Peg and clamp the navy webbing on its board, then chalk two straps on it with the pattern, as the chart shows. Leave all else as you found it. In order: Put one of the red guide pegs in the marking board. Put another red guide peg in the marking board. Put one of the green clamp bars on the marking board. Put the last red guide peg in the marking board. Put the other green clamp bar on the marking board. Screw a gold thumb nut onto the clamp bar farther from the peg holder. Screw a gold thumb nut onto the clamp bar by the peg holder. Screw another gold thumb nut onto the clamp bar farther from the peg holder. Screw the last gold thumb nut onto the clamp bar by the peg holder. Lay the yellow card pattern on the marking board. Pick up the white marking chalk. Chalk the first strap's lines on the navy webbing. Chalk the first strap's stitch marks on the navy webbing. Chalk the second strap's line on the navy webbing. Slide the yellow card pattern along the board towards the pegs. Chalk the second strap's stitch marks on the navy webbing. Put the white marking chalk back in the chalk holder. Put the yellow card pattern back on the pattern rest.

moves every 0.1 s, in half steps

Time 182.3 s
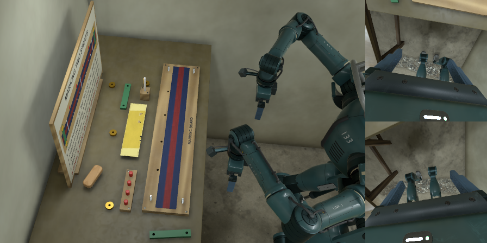C551 R587811520500600501516499599110e625766583 L558817447501600499516500599110e594772382

hold
B503499501
B511497503
B522495506
B533492509
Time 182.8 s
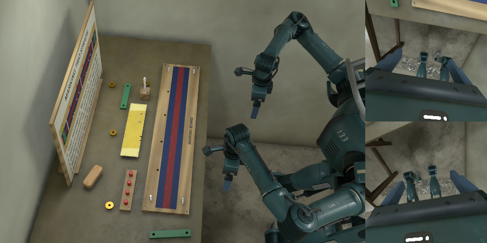C551 R583811521500600501515499599110e620766585 L555817447500600499516500599110e591772383

B543489512
B551487514
B559485516
B563485517
B566484518
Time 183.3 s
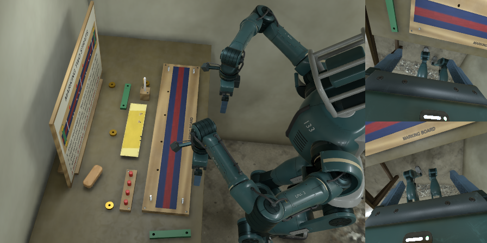C551 R550811527500600501510499600110e589766592 L527817452501600499510501600110e570772389

B567484519
B568483519
B564484518
B560485517
B553487515
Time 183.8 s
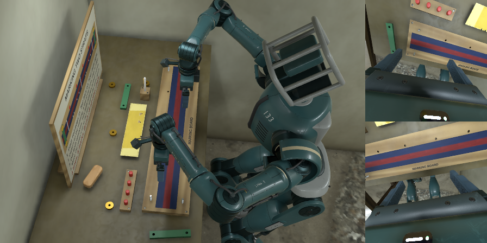C551 R518811532500600501504499600110e548766599 L499817455501600499504501600110e543772395

B545489512
B537491510
B526494507
B515496505
hold
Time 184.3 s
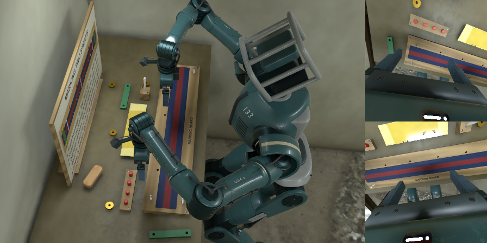C551 R499811533500600501500499600110e528766601 L483817455501600500500500600110e530772398

hold
hold
hold
hold
hold
hold
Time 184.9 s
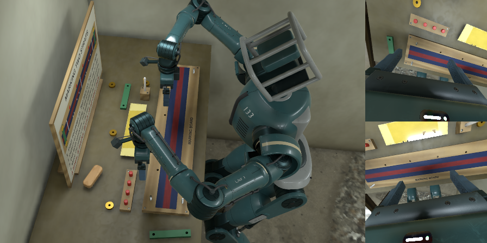C551 R500811533500600501500499600110e528766601 L484817455501600500500500600110e530772398

R494506489500506500489 L507500491
R488514475500514500477 L517500479500498500500
R479526453500524500500 L531500463500496500500
R470536436500534500478 L543500449500494500500
R464544423500540500500 L555500435500492502500
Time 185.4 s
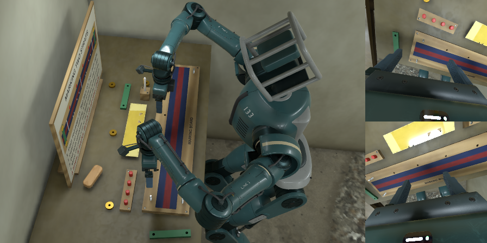C551 R496816524500600501516499599079e523766593 L489817449501600499498501600110e535773391

R463546417500542500485 L560500430500492502500
R463548415498544500500 L557500433500494500500
R461548415498546500486 L550500442500494498500
R459548415498546500500e476514411 L536500456
R459548413500544500485 L526500472500496500500
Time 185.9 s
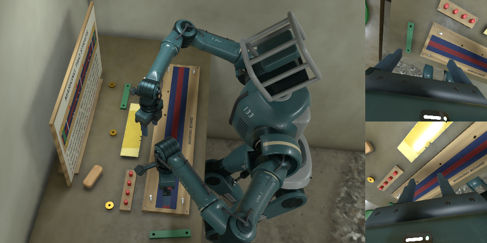C551 R484829500501600500557499582048e514770571 L503817432500600500492500600110e551778378

R461546415500544502500 L512500486
R461546417498544502487
R459548415498546502500
R459548417498544500500
R467546426498538500500
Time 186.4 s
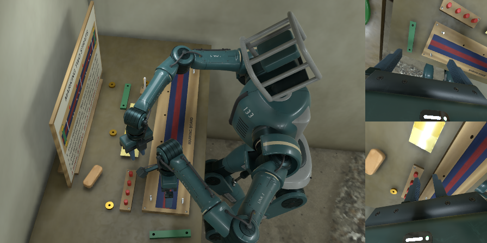C551 R475841481500600500582499557031e512779545 L504817431500600500491500600110e553778377

R473542443498530500500
R480534465500520502500
R489524481500510502500
R495512493
hold
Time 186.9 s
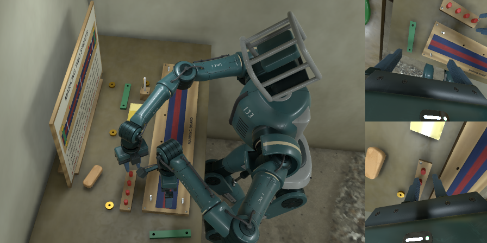C551 R471848472500600500590500543031e515786532 L504817431500600500491500600110e553778377

R500500500
hold
R500500500
R498506500500502500500
R496514501
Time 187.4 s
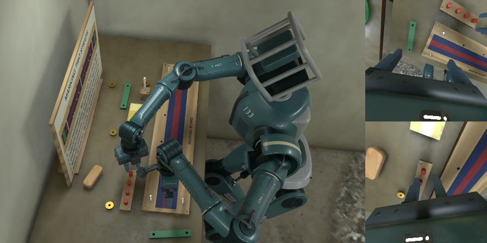C551 R471849472500600500590500543031e515786532 L504817431500600500491500600110e553778377

R492526501
R490532500
R492536499
R496534501
R498528500
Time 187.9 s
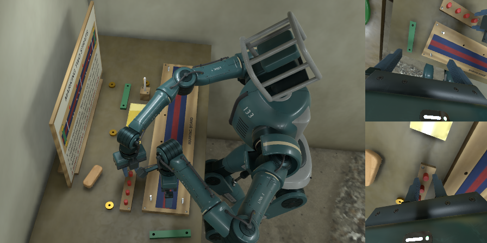C551 R469857472500600500590500543031e516791530 L504817431500600500491500600110e553778377

R498518500
R500510500
hold
hold
R500500500502500500469
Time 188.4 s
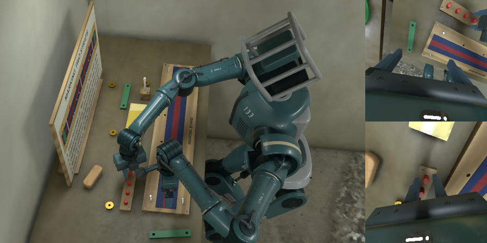C551 R469859472500600500590500543031e516793530 L504817431500600500491500600110e553778377

hold
R500500500500500500500
hold
hold
hold
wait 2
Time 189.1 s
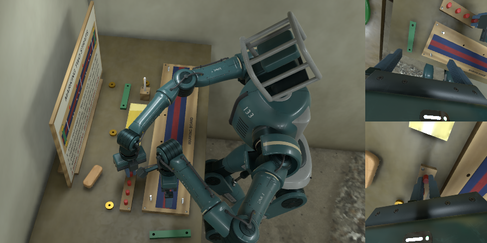C551 R469859472500600501590500543013e516793529 L504817431500600500491500600110e553778377

R500490500
R502476502
R504460514
R509452531500498500500
R517456556500496500500
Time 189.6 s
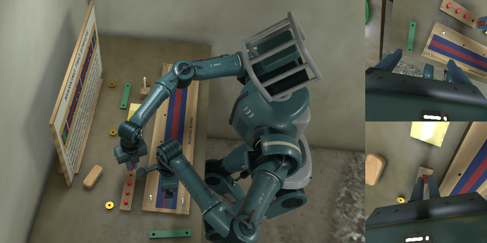C551 R470852475499600501590500543013e514787535 L504817431500600500491500600110e553778377

R524470579500496500500
R529484595500496498500
R530494605502496498500 L498502502500500500484
R532500606502496498500e502476609 L491508507500494500500
R533502608500496500500e513474613 L480516517500486500472
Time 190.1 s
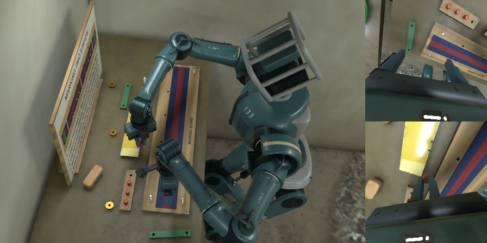C551 R478848502499600501588500547013e511779564 L503818432500600500488500599093e553778377

R533502608500496500500 L460530532500474500500e461490524
R530502607502494498500 L446542545500462500474
R531502609502494498500 L435552554500454500500
R530502607 L432556557500452500476
R532500606500496500500 L430556559502452500500
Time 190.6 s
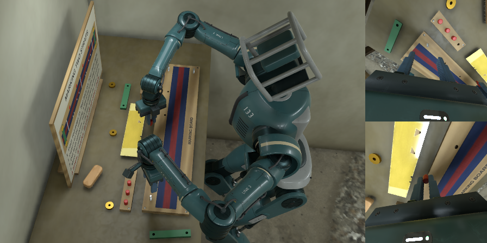C551 R486848529499600500586500550013e519776591 L488830445500600499454501589049e538778387

R530500607500494500500 L430556559502452502477
R530500607 L430558561500450502500
R530500607502496498500 L430558559500452500500e442512570
R532500604502494498500e570504576 L439554552502458500500
R532500606502494500500e576506571 L450550542500466502500
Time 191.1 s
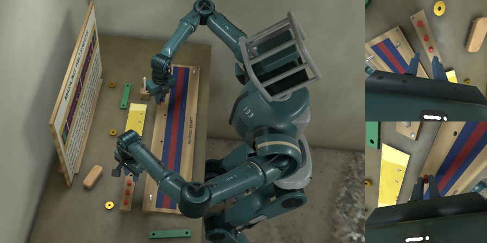C551 R494848554500600500584500554013e535777614 L473843458501600500425501566031e523781403

R530500607 L468540527500476502500
R530504603500496500500 L482526515500488502500
R526514589 L494512503
R521522572502496500500 L498504500
R513526545
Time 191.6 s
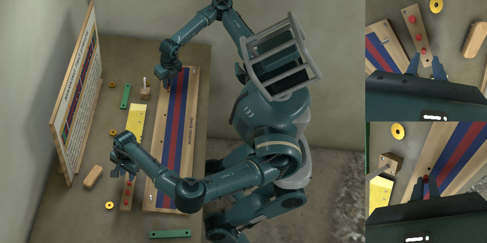C551 R502850578500600500582500557013e555783629 L468850462500600500418500557031e520784409

R508524523 L500500500
R501514510
R500506502
hold
hold
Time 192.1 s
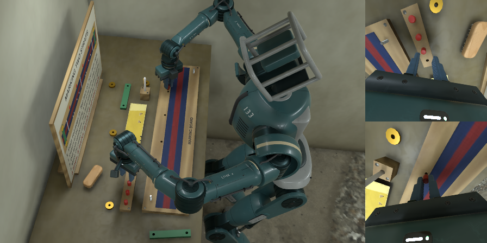C551 R503854581500600501582500557013e557785630 L468850462500600500418500557031e520784408

R500504500 L502510498
R500508500500500498500 L506520497500498498500
R500514500 L508534497
R500516500 L508540497500500498500
R500518500 L506536497
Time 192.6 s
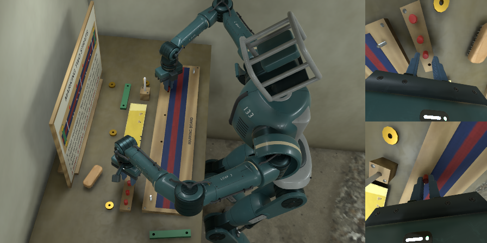C551 R503856581501600501582499557013e556785630 L469856461501600500417501556031e520787408

R500516500 L502526498
R500516500 L500514500
R500512500 L500506500
hold
hold
L500500500500500500469
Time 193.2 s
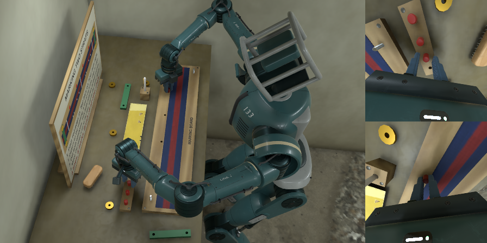C551 R503859581501600501582499557013e556786630 L470859461501600500418501557031e519789408

hold
hold
hold
hold
hold
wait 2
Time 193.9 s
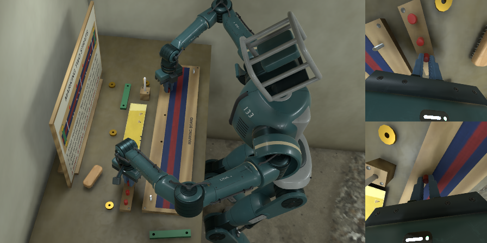C551 R503859581501600501582499557013e556786630 L470859461501600500418501557014e520789408

L500492500
L500482500
L500468500
L498462500
L498464500
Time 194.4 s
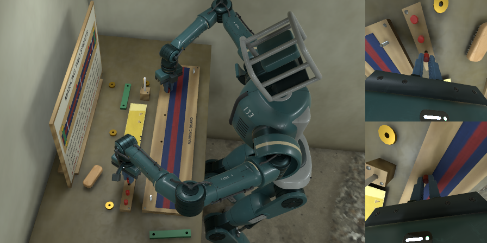C551 R503859581501600501582499557013e556786630 L470853461501600500418501557014e520786407

R500502500500500500517 L500476500
L500486500
hold
hold
R500498500
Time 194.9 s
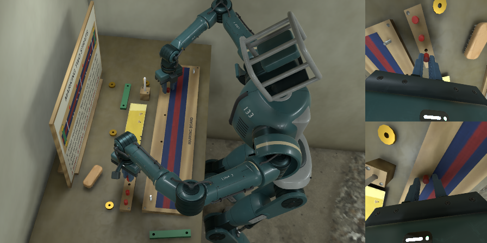C551 R503860581501600501582499557030e556786630 L469850461501600500418501557014e520785407

R500490500
R500480500
R500468500
R500460500e506484501
R500464500
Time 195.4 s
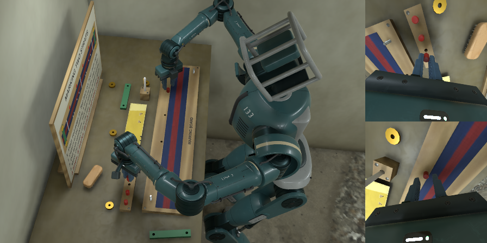C551 R503853581501600501582499557030e557784630 L469850461501600500418501557014e520785407

R500474500
R500488500
hold
R500500500
hold
R500498502 L500500502
R501492508500502500500 L504496512
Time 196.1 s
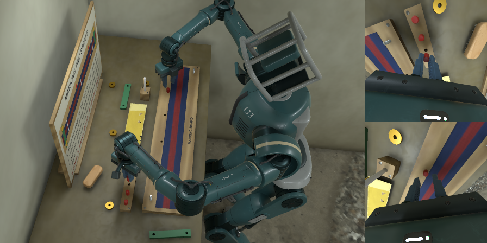C551 R503850581501600501582499557030e557783630 L470850461501600500418501557014e520785407

R501484518500506500500 L510490527
R501470534500514500500 L520488554e488486526
R503458548500520500500 L528490577e482482541
R505446560500524500500 L533494596
R506442564500526500500 L536498602
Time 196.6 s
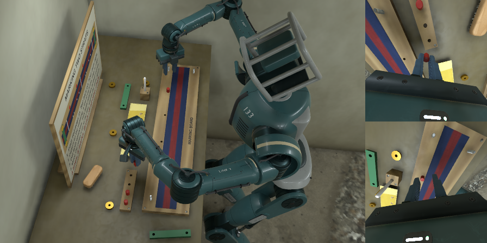C551 R504840593501600500590499544030e565784633 L476848479501600499418501557014e517782415

R503444562500524500500 L538500603
R502450554500522500500 L538500605
R504464540500516500500 L536500606
R502478526502510500500 L538500603e486496579
R500490514 L538500603e490494582
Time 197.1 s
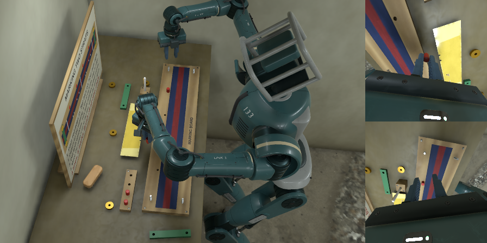C551 R504830603501600500595499530030e571785635 L485848503501600499418501557014e511783434

R501496504500502500500 L538500605e493500590
L536500606e500502591
R500500500 L538500605
L538500603
L538504602
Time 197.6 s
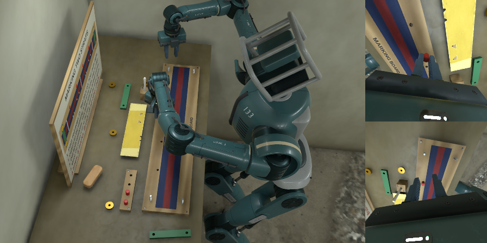C551 R505830604501600500596499530030e571785635 L495848533500600499418501557014e512783459

L532514590
L525524571
L515526546
L508524525
L503514508
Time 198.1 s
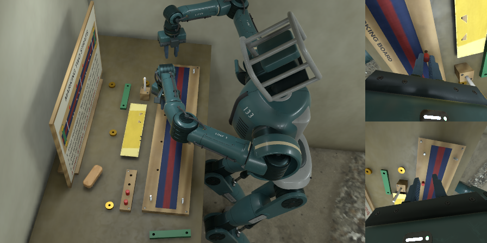C551 R505830604501600500596499530030e571785635 L500853547500600499418501557014e516788474

hold
L500500498
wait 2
L498504500
L496510501e502496502
L498514500e501502506
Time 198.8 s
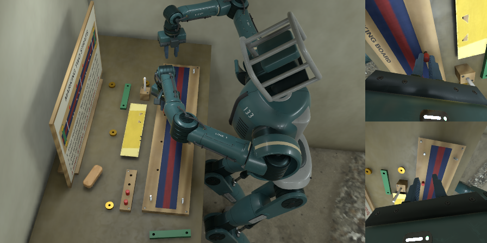C551 R505830604501600500596499530030e571785635 L500855546500600499418500557014e516788475

L500514500e500506500
L500516500
L500520498
L498518500
L498512500
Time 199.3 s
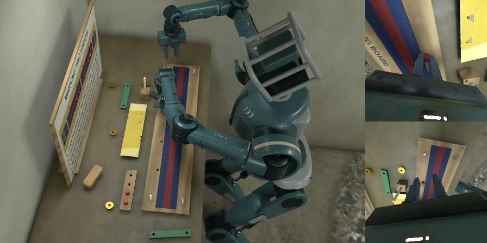C551 R505830604501600500596499530030e571785635 L500859546500600499418501557014e516791475

L498506500
hold
hold
R487506496500502500503 L498504500500500500517
R470512490500506500506
R447522484502510500500
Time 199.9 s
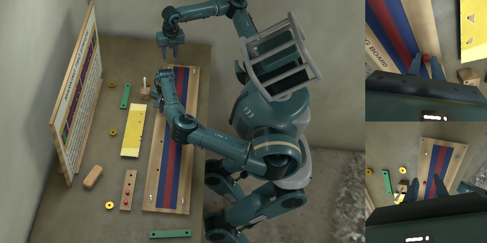C551 R503830603500600500596500529036e569784634 L500860546500600499418501557024e516791475

R430530476500514500500e434474476
R417536472500516500500e422474467
R409538471500516500505e415478458 L500498500
R406540470500516500500 L500490500
R406540468500518502500 L499480496
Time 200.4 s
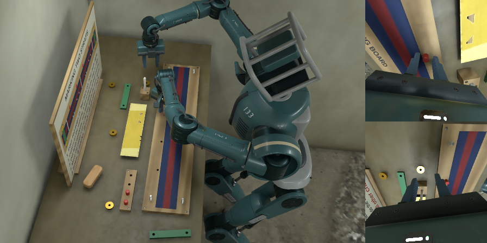C551 R483839597502600501599498516041e548779625 L500859546500600499418501557031e516791475

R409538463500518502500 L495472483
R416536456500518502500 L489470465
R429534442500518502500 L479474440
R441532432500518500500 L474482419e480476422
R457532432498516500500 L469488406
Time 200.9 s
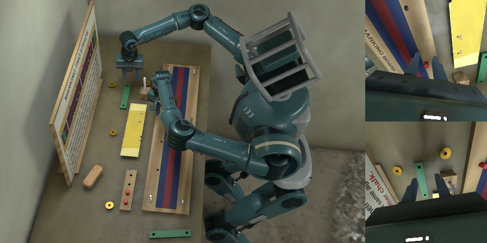C551 R462848586501600501600499500041e529782609 L497853537500600499418501557031e513786463

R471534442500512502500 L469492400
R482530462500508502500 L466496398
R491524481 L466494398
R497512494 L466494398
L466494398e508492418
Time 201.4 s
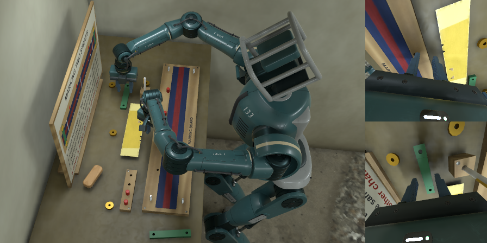C551 R456856575501600501600499492041e523785602 L488851509501600500418501557031e511784439

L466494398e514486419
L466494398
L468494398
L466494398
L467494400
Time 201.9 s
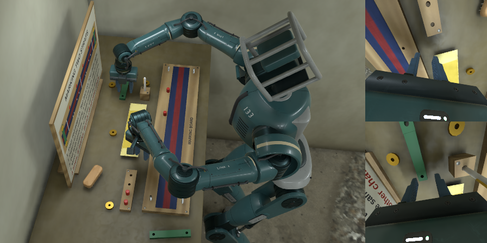C551 R456856575501600501600499492041e523785603 L480849485501600500418501557031e515783418

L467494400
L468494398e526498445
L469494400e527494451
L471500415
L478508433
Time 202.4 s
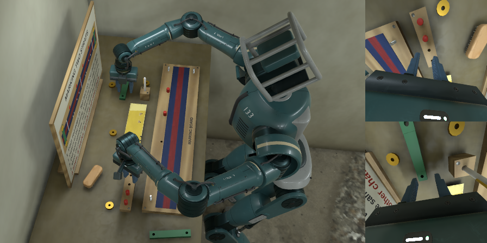C551 R456856575501600501600499492041e523785603 L471848457501600500418501557031e522783404

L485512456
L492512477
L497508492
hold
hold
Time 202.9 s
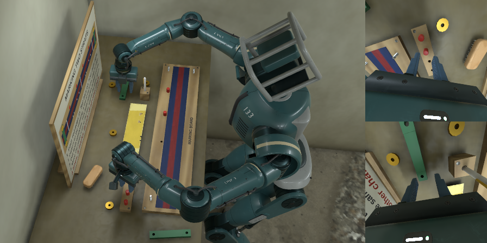C551 R456856575501600501600499492041e523785603 L469850451501600500418501557031e523785402

R499494506 L500508500
R496488517 L502520500
R495484533 L502532500
R493488546e507492509 L502538500
R493498550 L500534500
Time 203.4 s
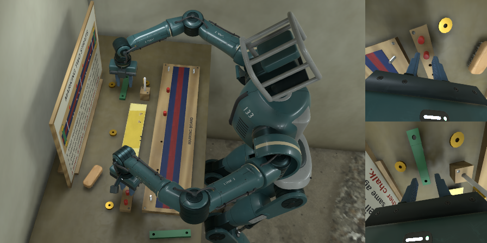C551 R455853581501600501600499492041e525784604 L469856451501600500418501557031e523787402

R493510546 L500526500
R497516531
R498516514 L500504500
R499510504
hold
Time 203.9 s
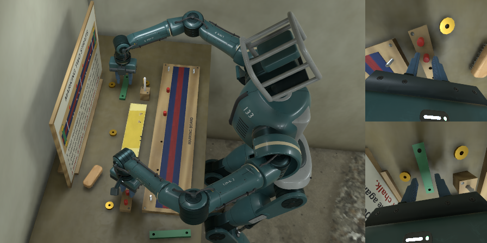C551 R455856588501600501600499492041e525786605 L469859451501600500418501557031e523789402

hold
L500500500500500500470
hold
hold
hold
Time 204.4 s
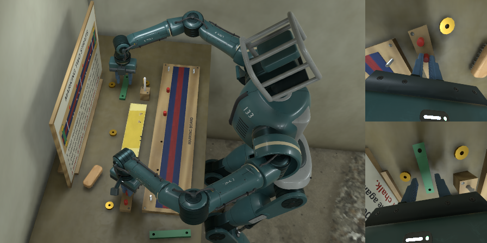C551 R454856588501600501600499492041e525786605 L469859451501600500418501557014e523789402

hold
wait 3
R500508500 L500490500
R500520502 L500476502
R501532504 L506460513
R501538504 L512452528
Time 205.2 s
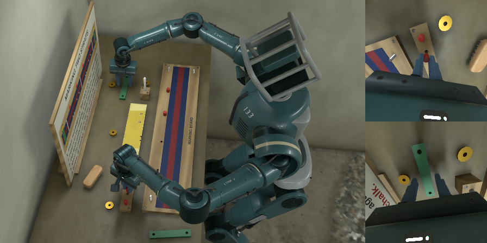C551 R454860588501600501600499492041e525787605 L469855452501600500418501557014e523787402

R500534502 L524456553e491470520
R500526502500500500460 L533468574
L542484589
L545494594
L545500598
